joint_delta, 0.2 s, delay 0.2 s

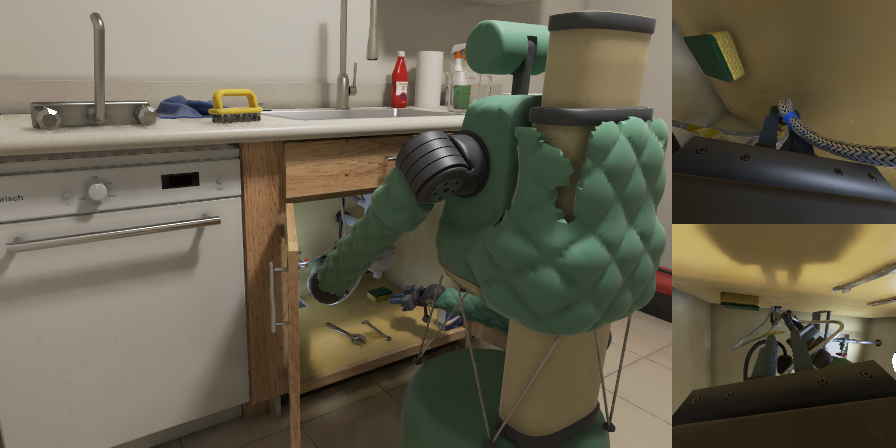R joints -14 10 -18 108 -14 -25 4, 638 -126 93, 91 18 -38, -29 92 -27, 20. L joints 39 9 -49 53 66 -51 -2, 903 -61 34, 21 -61 -77, 37 77 -51, 15. Torso joints 284. Base. Camera -742 991 906, 82 -50 -28, -52 -85 1

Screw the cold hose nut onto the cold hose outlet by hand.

R500500500501500499500500 L533505349580098448769515 T499 B500500500
